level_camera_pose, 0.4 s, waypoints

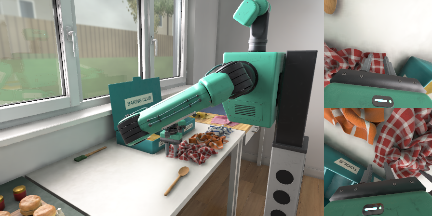R 103 494 1251, 0 100 0, 22 0 -98, 34. L 49 525 1092, 0 100 0, -91 0 42, 35. Base. Camera 543, 0 24 97, 100 0 0
R526624563500600500522500402034 L512631523500600500409500542035 B500500500

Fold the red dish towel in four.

R525623562501600500475500403034
